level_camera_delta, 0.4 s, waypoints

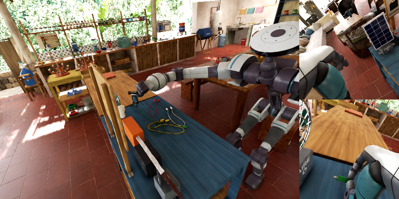R -205 635 1062, -21 98 -3, -31 -4 95, 0, tips 23 47 133, 28 67 135, 9 55 85. L 418 295 275, 0 100 0, 88 0 48, 119, tips 21 14 152, 30 -130 154, 6 -130 154. Base. Camera 676, -5 48 87, 99 11 0

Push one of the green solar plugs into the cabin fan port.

R495501504501502502500t501504498i501496498m500500499 L501500500500500500500 B500500500
